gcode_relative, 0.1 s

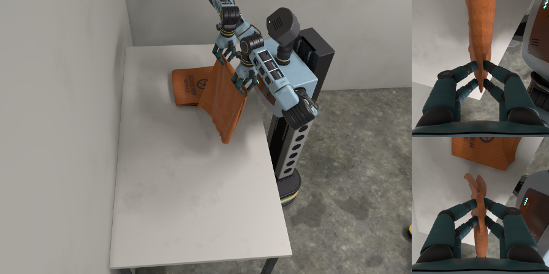R 298 -95 401, 5 0 -100, -100 0 -5, 2, tips 17 -11 131, 19 8 131, -19 9 131, -19 -9 131. L 298 95 401, 5 0 -100, -100 0 -5, 2, tips 20 8 131, 19 -10 131, -19 -10 131, -19 9 132. Base. Camera 895 1029 1492, -26 -55 -79, -92 39 3

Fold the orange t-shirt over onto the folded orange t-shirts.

T1 G91 G1 X0.1 Y-0.4 Z-0.5 A0.0 B0.0 C0.0 S0.0
T2 G91 G1 X0.0 Y0.0 Z0.0 A0.0 B0.0 C0.0 S0.0
M100 (base) -19.4 -18.6 -1.4
